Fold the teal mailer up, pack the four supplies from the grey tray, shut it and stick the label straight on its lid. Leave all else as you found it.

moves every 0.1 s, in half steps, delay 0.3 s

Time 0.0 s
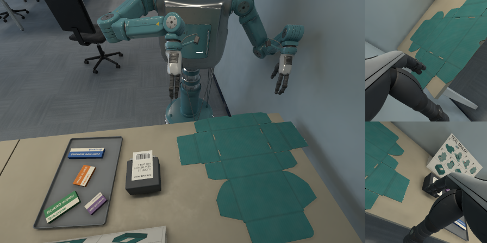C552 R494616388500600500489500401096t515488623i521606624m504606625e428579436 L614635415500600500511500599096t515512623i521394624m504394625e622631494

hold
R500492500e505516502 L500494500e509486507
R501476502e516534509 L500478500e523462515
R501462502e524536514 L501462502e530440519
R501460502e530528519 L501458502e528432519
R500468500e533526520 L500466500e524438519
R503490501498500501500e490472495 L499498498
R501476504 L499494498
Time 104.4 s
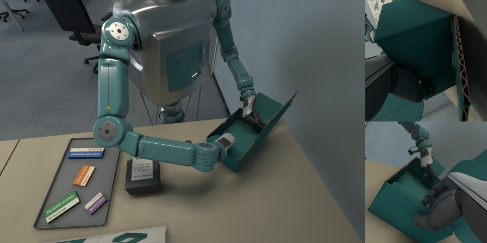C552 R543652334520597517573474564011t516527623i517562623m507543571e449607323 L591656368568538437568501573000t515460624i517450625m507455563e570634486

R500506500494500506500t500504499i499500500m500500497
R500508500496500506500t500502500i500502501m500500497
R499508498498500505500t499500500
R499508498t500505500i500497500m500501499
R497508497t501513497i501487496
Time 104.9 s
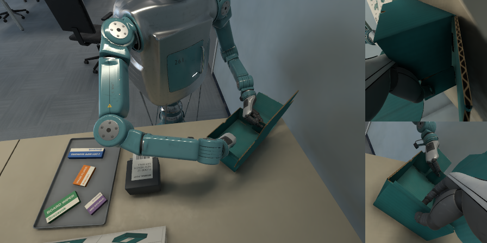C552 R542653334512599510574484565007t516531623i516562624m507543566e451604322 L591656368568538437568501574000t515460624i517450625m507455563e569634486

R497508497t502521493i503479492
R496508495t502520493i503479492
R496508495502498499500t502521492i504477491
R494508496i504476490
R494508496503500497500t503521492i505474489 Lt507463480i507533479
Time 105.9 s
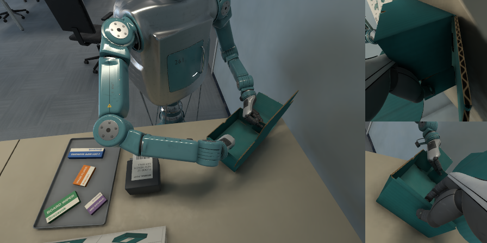C552 R541654333512599510574484566001t516538622i515563625m507544564e450604322 L591656368568538437568501574000t515460624i517449625m507455563e569634486

R500508500t503523489i506468484
R500508500t504524488i507467483m500501499
R501510502502500499500
R500514500506500494500t504526487i507466482
R497516499509500490500
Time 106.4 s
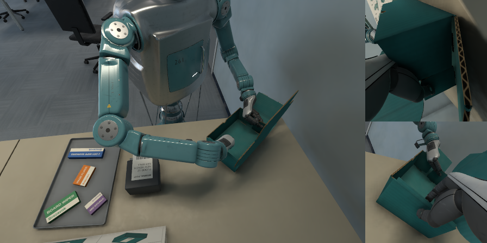C552 R541654333513599511574483565000t516538622i516562625m507544564e450605322 L591656368568538437568501573000t515460624i517449625m507455563e570634486

R497518499508500493500
hold
hold
R500522500511500490500
R500528500522500477500
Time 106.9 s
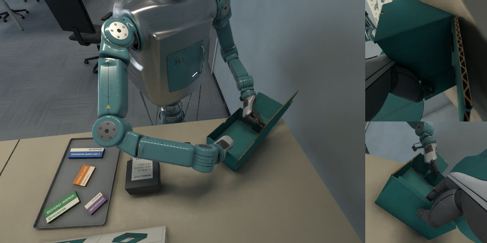C552 R541655333518597516573476564000t516538621i515562624m507545563e449606323 L591656368568538437568501573000t515460624i517449625m507455563e570634486

R500534500526500471500t504528487i507467483m500500499
R500538500525500474500
R501538502515500484500
R502534506t503519491i507465482
R505534507
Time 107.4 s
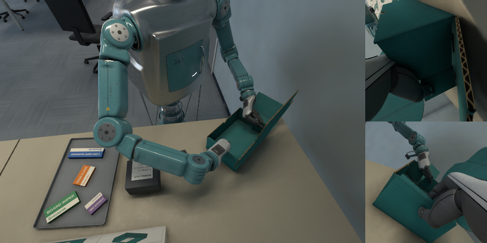C552 R541656332534590529567456560000t516543619i515563625m507545563e447611326 L591656368568538437568501574000t515460624i517449625m507455563e570634486

R505534507499500504500 Lt507465480i508535478
R505534507493500511500
R507534508487500517500
R507534508484500521500e510486488
R505534509485500523500
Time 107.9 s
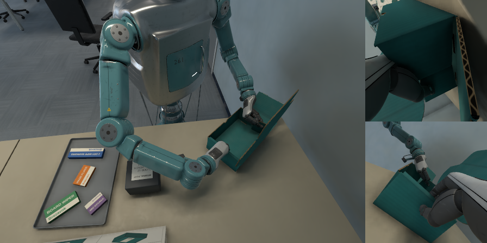C552 R541657332537587531565451558000t516546618i516564625m507545563e447614329 L591656368568537437568501574000t515459623i517448625m507455563e569634486

R505534509485500523500
R508536510485500523500
R508536510487498522500
R505536509489498521500
R503536508490500519500
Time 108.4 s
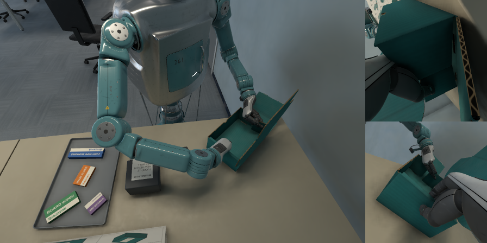C552 R541656332524595518572470563000t516546618i516562625m507545561e447609324 L591656368568537437568501574000t515459623i517448625m507455563e569634486

R503536508491500516500
R502536506494500513500
hold
hold
R499532504498498507500t503518491i505470485
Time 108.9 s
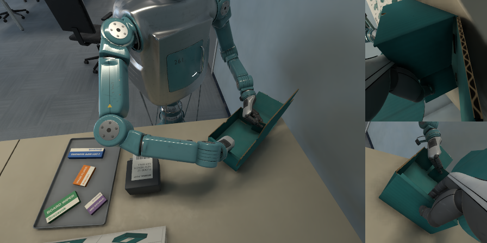C552 R542656332512599508574485565000t516544619i516561624m507545561e451605322 L591656368568537437568501574000t515459623i517448625m507455563e569634486

R500528506t502512495i504476490
R500530506t502509497i503480492
R498534505500500506500t501506499i502484494
R497536503t501506499i502487495
R494538502t501506499i502490497
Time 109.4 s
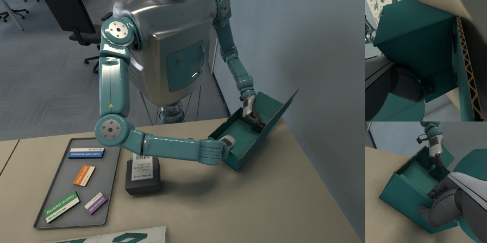C552 R542656333510599507575488566000t516542619i517560624m507545562e452604322 L591656368568537437568501574000t515459623i517448625m507455563e569634486

R494538500t501506498i501491497
Rt501506499i501493498
R491532499t501505499
R491528499i501494498
Rt501507498i501492498 Lt506466481i508536477
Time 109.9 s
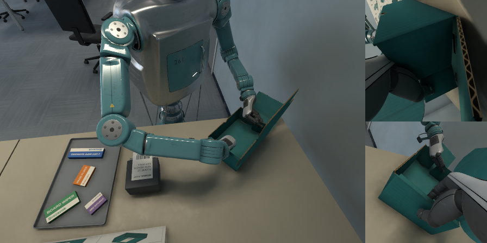C552 R543657333510599506575488565000t516538622i517557623m507546560e453605322 L591656368568537437568501574000t515459623i517448625m507455563e569634486

L502510499
hold
hold
R499522503501498504500 L511508507505502502500t504473487i506528484
R504516505501496504500 L517506513508504505500t501491497i502510496
L517504511510504511500t500501500i500499500
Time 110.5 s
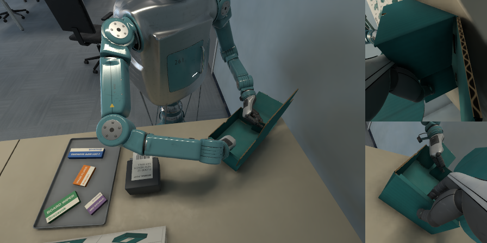C552 R542657333510599506575489565000t516538622i517558624m507546560e452605322 L591656368568537437568501574000t515459623i517448625m507455563e569634486

R501516504 L510498505514500516500
L501478502520500520500t501500500
L497456503527500526500t501501500i500500499
L496440506538500539500t500504499i499496499m500500501e563464458
L497436510548498551500t500512500i499488499m500499503e569458439
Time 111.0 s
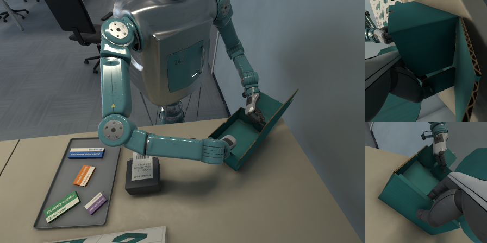C552 R543657333509599507574489566000t516537623i517557624m507545561e454604322 L593656370563550440569501572000t515461624i516445626m507455563e577629487

L507442519547494553500t500516501i499482500m500501506e560456444
L521454533539486550500t500519501i499481501m500503506
L540468556530474540500t500517500i500484500m500502506
L555478574522462530500t500511500i500490500m500500505
L562484582517458528500m500499504
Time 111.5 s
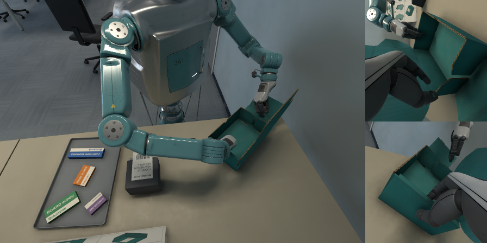C552 R543657333508599507574489566000t516537623i517557624m507545561e454604322 L592642375536587467566501575015t515474624i515432625m507455567e593620476

L562486584517458528500
L564486583518458525500
L562486582517460524500
L551488569514466520500
L539492550510474516500
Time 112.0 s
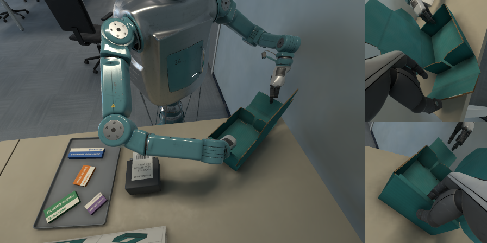C552 R543657333509599507574489566000t516537623i517556624m507545561e454604322 L606636397515599494536501593035t515487624i515419625m507456574e598610487

L522498526505486509500
L509500507503496503500
hold
hold
hold
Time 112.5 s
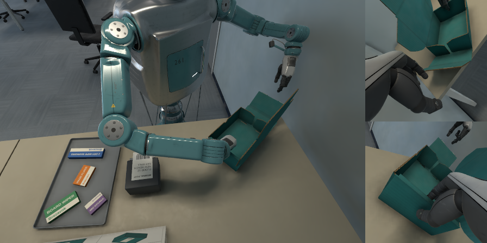C552 R543657333509599507574489566000t516537623i517556624m507545561e454604322 L615634411501600505513495599035t515487624i515419625m507456574e599601498

hold
L500516500498498501500
L500534500496496501500e484518508
L498560501496494499500
L495576498494494500500
L485570482492504501500
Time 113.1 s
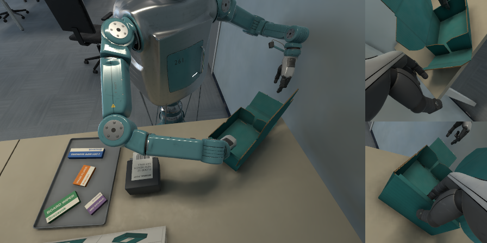C552 R543657333509599507574489566000t516537623i517556624m507545561e454604322 L615636411501600504512496599035t515487624i515419625m507456574e599601498

L475554467492518501500
L463538450492532501500
L456526444491538503500
L463512452487532505500
L474502465483524506500
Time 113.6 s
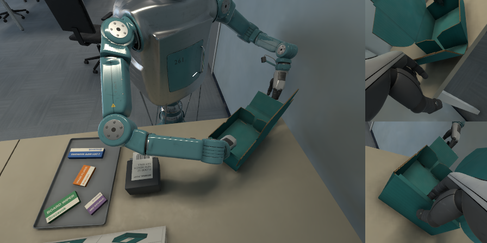C552 R543657333508599506574489566000t516537623i517556624m507545561e454604322 L611652406500600498519502598035t515487624i515419625m507456574e593610498

L478498470481520507500
L478496470480520509500
L482486473475520513500
L485476476468522518500
L484478474465524521500
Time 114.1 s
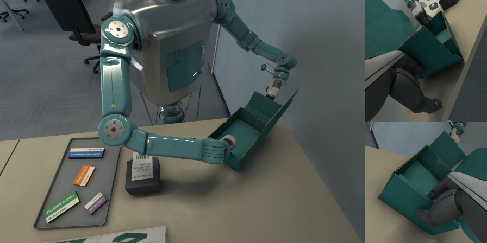C552 R543657333508599506574489566000t516537623i517556624m507545561e454604322 L602654395492598484543518589035t515487624i515419625m507456574e592617488

L483484470466522523500i500499501
L477494466470520524500
L473504461475518520500i500498501
L469506460484516514500
L467504461494512506500i500497500
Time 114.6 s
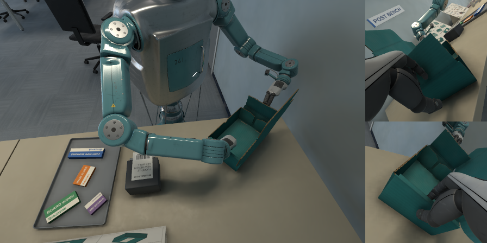C552 R543657333508599506574489566000t516537623i517556624m507545561e454604322 L596648387469586460553550568034t515487624i515421626m507456574e589622481

L468504465i499496500
L469506469505500496500t500499500i499498499
L477510472517500483500
L486512480530500472500t500497500
L495512487530498472500t500497500i501503500
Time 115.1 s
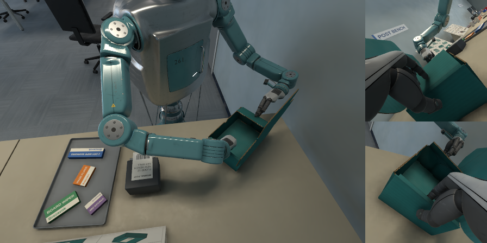C552 R543657333508599506574489566000t516537623i517556624m507545561e454604322 L587648377458579456555561557035t515487624i515419626m507456574e586626469

Rt500509497i500494498 L497510492525498476500t500488498i501512499m500500498
L499510496522500479500t501477495i502524496m500500497
L499510496521500482500t502473494i503528494m500500497
L499508498514500486500t502475494i503523494m500500497
L499506496509500490500i502511497m500500497
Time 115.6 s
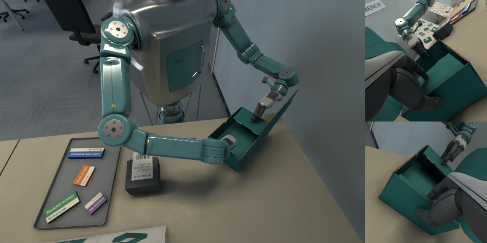C552 R543657333508599506574489566000t516537623i516556624m507545561e454604322 L584651374477594475565534568027t515481624i515423625m507456573e590623466

L497506497506502494500t501477494i501510498m500500497
L497508499507502495500t501481495i500506499m500500497
L499510498507500495500t501486497i500504500m500500497
L499510498507500495500t501490498i500501500m500500497
L499512498t501494499i500498501m500500497
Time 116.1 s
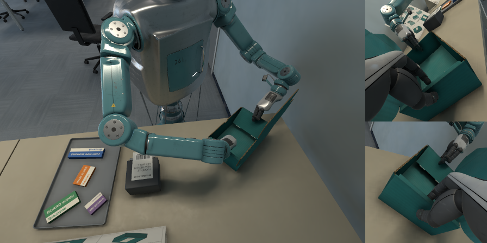C552 R543657333508599506574489566000t516537623i516556624m507545561e454604322 L585653375488598486568518571009t516472623i517440623m507456568e592620463

L500512500t501493498i500499500
L501512502t501488497i500504499m500499498
L503514501t502483495i502511497
L503514501t503473489i503523491
L503514503t504471487i504525488
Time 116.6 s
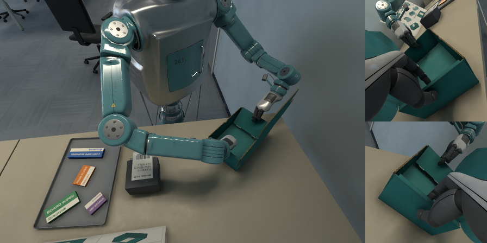C552 R543657333508599507574489566000t515537623i516556624m507545561e454604322 L586653375491599490568514572008t516470623i516438624m507456564e593620462

L503512501499500503500t504468486i505528487
L501510502t504470486i505528486
L501512504497500503500
L501512504i505530485
L501512502499500503500
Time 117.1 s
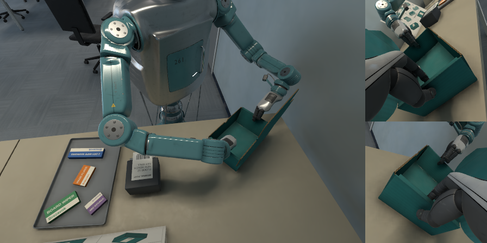C552 R543657333508599507574489566000t515537622i516556624m507545561e454604322 L587654376491599489568514572001t516464622i517441623m507455563e593620463

L497512499
L497512497499500503500
hold
L496514495
L496514495501502502500
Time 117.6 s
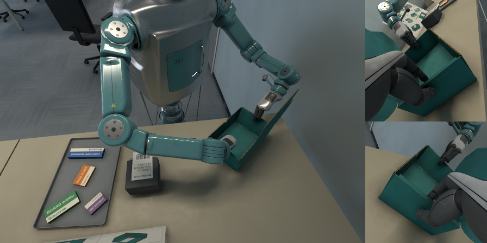C552 R543657333508599506574489566000t515537622i516556624m507545561e454604322 L587654376489599487568517572000t516463622i516440624m507455563e593620464

L497518497496502508500
L497522499491500512500
L497522499493500509500
hold
hold
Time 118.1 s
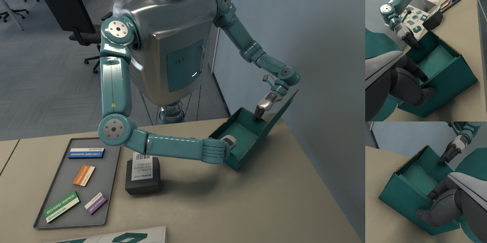C552 R543657333508599506574489566000t515537622i516556624m507545561e454604322 L587654376486598485568521571000t516463622i516441624m507455563e592620464

L498528501490500512500
L503534503478500523500
L503540503474500527500
L501544502475500526500t504474488i507532483
L497544499487500516500
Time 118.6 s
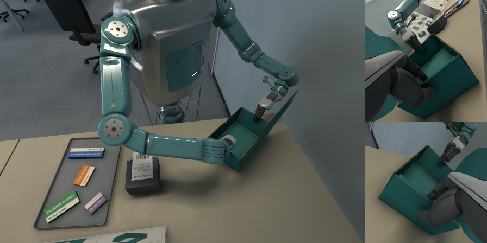C552 R543657333508599506574489566000t515537622i516556624m507545561e454604322 L587654376479595477566532569000t516461621i516439624m507455563e591622466

L496544495
Ri501495498 L494542494t504480491i507537482
hold
Ri501495499 L493542492512500493500
L490542491520500484500
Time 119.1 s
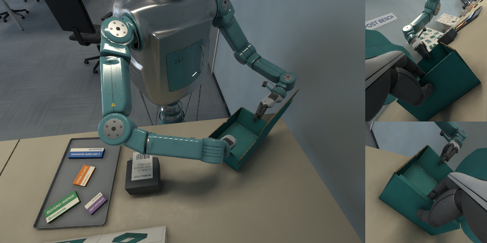C552 R543657333508599506574490566000t515537622i516556624m507545561e454604322 L588656377466586463560551562000t515455618i515433625m507455563e587625468

L490542489523500481500
Rt501510497 L490542491524500483500
L488542491524500483500
L488542491522500484500
L489544493522500484500
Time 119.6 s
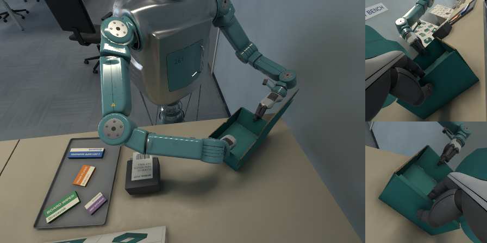C552 R543657333508599506574490566000t515537622i516556624m507545561e454604322 L588656377475592471564538567000t516455618i516433625m507455563e589624468

L491546493520500486500
Rt501509497 L492546495519500487500
L492544496517500489500
Lt503475488i506534483
hold
